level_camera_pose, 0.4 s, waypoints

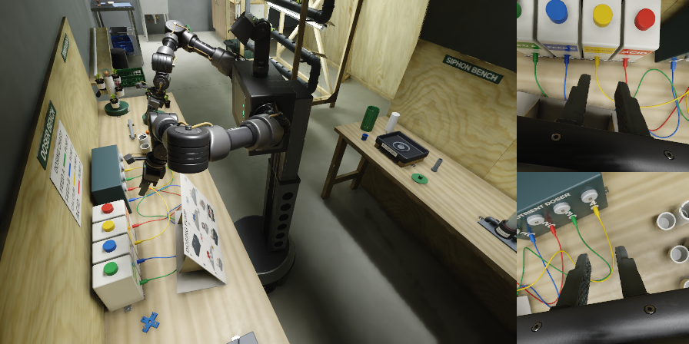R -513 715 1192, -47 87 -12, -26 0 97, 29. L -378 715 692, -47 87 -13, -26 0 97, 29. Base. Camera 1071, 4 66 75, 100 -6 0
R372679548453587488474500597029 L406679423453587487474500597029 B500500500

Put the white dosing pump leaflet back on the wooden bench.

done
